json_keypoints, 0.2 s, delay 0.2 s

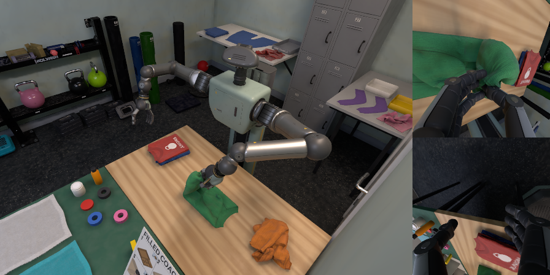R 416 -456 900, 38 17 -91, -93 7 -37, 89, tips 0 -54 145, 23 52 147, 0 52 147, -23 53 147. L 474 172 929, 0 -50 -87, -4 -86 50, 1, tips 0 8 145, 23 1 144, 0 -10 149, -23 2 144. Base. Camera 994 647 1824, -55 -51 -66, -70 71 3
{"right": {"points": [371.1, -476.8, 1009.6, 466.6, -460.2, 920.3, 365.7, -452.6, 880.2], "thumb": [0.0, -54.2, 145.4], "index": [23.0, 52.4, 147.0], "middle": [0.0, 52.4, 146.8], "ring": [-23.0, 52.6, 147.0]}, "left": {"points": [473.9, 232.1, 1032.6, 473.2, 163.0, 933.9, 474.0, 181.0, 923.6], "thumb": [0.0, 8.4, 144.8], "index": [23.0, 0.8, 144.4], "middle": [0.0, -10.0, 148.5], "ring": [-23.0, 1.8, 144.0]}, "base": [0.0, 0.0, 0.000]}

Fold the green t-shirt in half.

{"right": {"points": [371.2, -476.9, 1009.5, 466.9, -460.4, 920.2, 365.4, -452.7, 879.9], "thumb": [0.0, -54.6, 145.3], "index": [23.0, 52.8, 146.9], "middle": [0.0, 52.7, 146.8], "ring": [-23.0, 53.0, 146.9]}, "left": {"points": [476.9, 291.0, 1000.9, 475.6, 208.3, 913.3, 476.3, 223.9, 900.9], "thumb": [0.0, -3.4, 138.9], "index": [23.0, 1.9, 143.9], "middle": [0.0, 3.0, 143.9], "ring": [-23.0, 2.2, 143.8]}}
